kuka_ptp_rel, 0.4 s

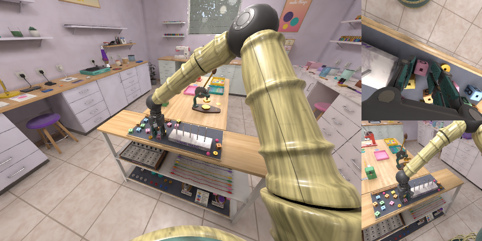R joints 131 9 35 100 -44 -49 76, 731 -1 47, 0 0 -100, 41 91 0, 40. Torso joints 494. Base. Head -12 36. Camera 136 -19 578, 79 -17 -59, -21 -98 0

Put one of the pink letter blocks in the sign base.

PTP_REL {A1 -0.17, A2 -0.17, A3 -0.22, A4 -0.16, A5 0.20, A6 0.18, A7 0.30}
GRIP(0.0)
